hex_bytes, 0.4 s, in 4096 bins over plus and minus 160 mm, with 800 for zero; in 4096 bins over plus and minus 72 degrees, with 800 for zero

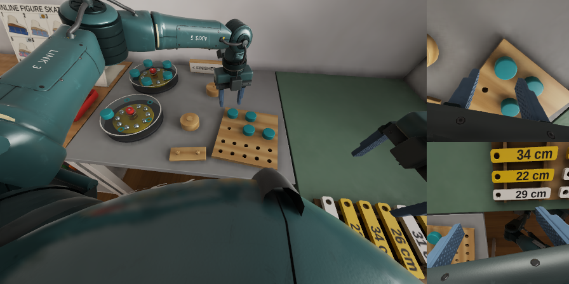R 309 282 118, -1 100 1, 7 1 -100, 106. L 60 382 452, 0 100 -1, 98 0 18, 54. Base. Head 17 54. Camera 466, 0 81 58, 100 0 0

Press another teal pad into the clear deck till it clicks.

8008008008008008000837E88918A58077FB7FF825800800800800800
